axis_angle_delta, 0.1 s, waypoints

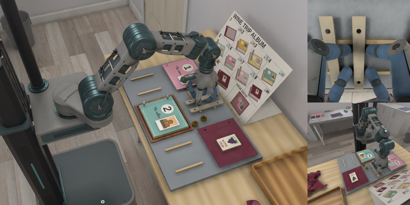R 593 -146 45, 0 1 -100, 70 72 1, 44, tips 0 -32 157, 31 0 158, 0 31 157, -31 0 158. Base. Camera 59 -1006 1111, 23 63 -74, 94 -35 0

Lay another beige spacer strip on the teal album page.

position: 0.0 0.0 -0.1; rotation: -0.54 -0.84 -0.10 0.3; gripper: 4.1; thumb: 0.0 0.6 0.0; index: -0.5 0.0 0.0; middle: 0.0 -0.5 0.0; ring: 0.6 0.0 0.0
base: 0.0 0.0 0.1
